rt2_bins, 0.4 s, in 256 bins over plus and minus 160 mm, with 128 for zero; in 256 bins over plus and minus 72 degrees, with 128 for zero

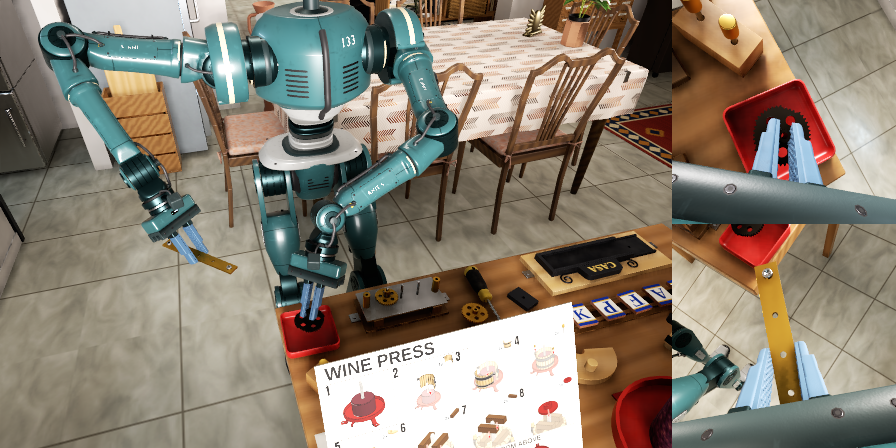R 339 -351 147, 35 36 -86, 71 -70 -1, 24. L 505 -142 72, 39 -32 -86, -63 -77 0, 11. Base. Camera 1154 -261 816, -76 21 -61, 28 96 -1

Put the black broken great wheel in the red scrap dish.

0 128 128 128 128 128 128 253 128 127 111 128 128 128 255 128 128 128
